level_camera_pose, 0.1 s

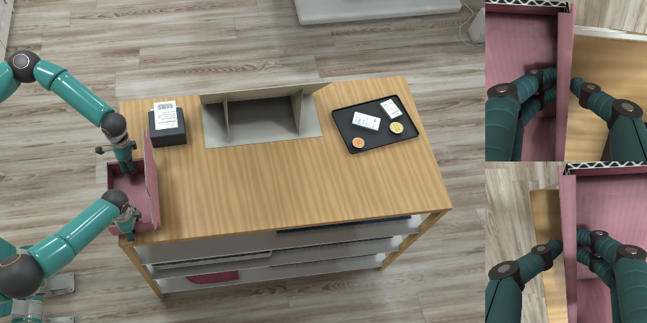R -329 1343 479, 0 100 5, -16 -5 99, 9, tips 0 -12 146, 12 14 147, -12 14 147. L -363 1342 701, 0 100 -4, -15 4 99, 8, tips 0 12 146, 12 -13 147, -12 -13 147. Base. Camera 2203, 1 88 47, 100 -1 0
R418836370500600505484495599009t500500500i500500500m500500500 L409835425500600496485504599008t500500500i500500500m500500500 B500500500

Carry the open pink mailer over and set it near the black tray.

R418836370500600505484495599006t500504500 L409836425500600496485504599000t500496499i500502498m500502498
